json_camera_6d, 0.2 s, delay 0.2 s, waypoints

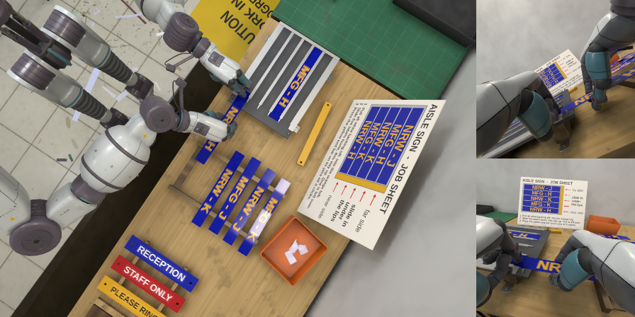R -32 -119 1016, 39 -24 89, 77 61 -17, 3, tips 22 41 152, 25 73 154, 9 55 86. L 12 -211 997, 50 40 77, -67 -38 63, 0, tips 30 -55 100, 25 -62 154, 8 -54 93. Base. Camera 1041, 0 -8 -100
{"right": {"position": [-0.032, -0.119, 1.016], "rotation": [0.502, -0.752, -0.426, 0.771, 0.613, -0.172], "gripper": 0.003, "thumb": [0.022, 0.041, 0.152], "index": [0.025, 0.073, 0.154], "middle": [0.009, 0.055, 0.086]}, "left": {"position": [0.012, -0.211, 0.997], "rotation": [-0.549, 0.832, -0.081, -0.673, -0.382, 0.634], "gripper": 0.000, "thumb": [0.030, -0.055, 0.100], "index": [0.025, -0.062, 0.154], "middle": [0.008, -0.054, 0.093]}, "base": [0.000, 0.000, 0.000]}

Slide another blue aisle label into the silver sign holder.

{"right": {"position": [-0.020, -0.135, 1.017], "rotation": [0.494, -0.759, -0.425, 0.779, 0.603, -0.171], "gripper": 0.000, "thumb": [0.022, 0.042, 0.152], "index": [0.025, 0.070, 0.154], "middle": [0.009, 0.055, 0.087]}, "left": {"position": [0.008, -0.206, 0.994], "rotation": [-0.554, 0.830, -0.071, -0.666, -0.390, 0.636], "gripper": 0.000, "thumb": [0.030, -0.055, 0.100], "index": [0.027, -0.057, 0.152], "middle": [0.008, -0.054, 0.093]}, "base": [0.000, 0.000, 0.000]}
